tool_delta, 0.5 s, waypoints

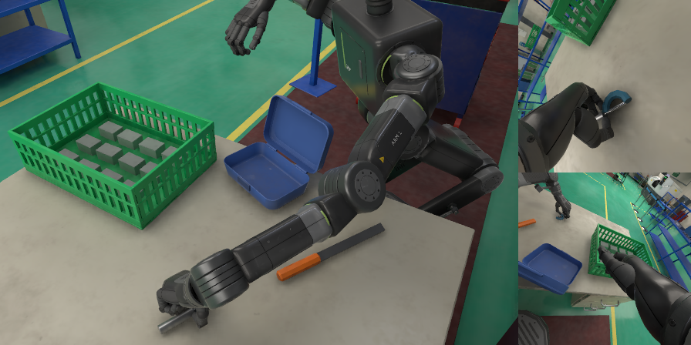R -7 461 999, 7 99 -11, -78 -1 -63, 0, tips 65 95 80, 23 80 105, 4 85 111, -14 78 106, -32 69 91. L -134 730 420, -7 98 -16, 68 -7 -73, 6, tips 17 -30 106, 18 -59 107, 6 -43 74, -10 -40 66, -21 -39 59. Camera 727, 0 66 76, 100 0 0

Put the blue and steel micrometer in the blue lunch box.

R500500500m500500500r500500500l499500500 L496502473500500499494t502483493i503515491m500500495r500500495l501500495
